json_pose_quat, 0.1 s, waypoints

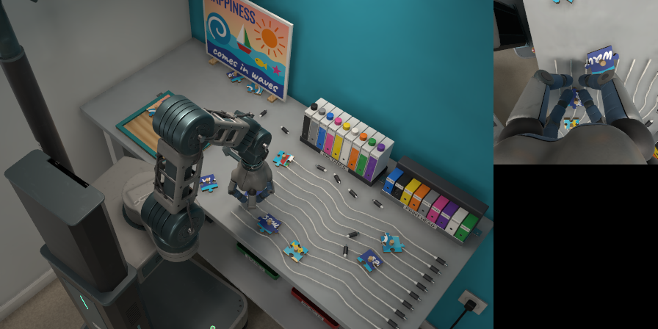R 271 -187 67, 0 1 -100, 62 -78 -1, 22, tips 0 -20 157, 20 0 158, 0 20 158, -20 0 157. Base. Camera -429 -682 1270, 51 37 -77, 60 -80 1
{"arm": {"position": [0.271, -0.187, 0.067], "rotation": [0.004, -0.945, -0.328, -0.002], "gripper": 0.022, "thumb": [0.000, -0.020, 0.157], "index": [0.020, 0.000, 0.158], "middle": [0.000, 0.020, 0.158], "ring": [-0.020, 0.000, 0.157]}, "base": [0.000, 0.000, 0.000]}

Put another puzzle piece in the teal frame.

{"arm": {"position": [0.263, -0.226, 0.067], "rotation": [-0.001, -0.943, -0.333, -0.003], "gripper": 0.021}}
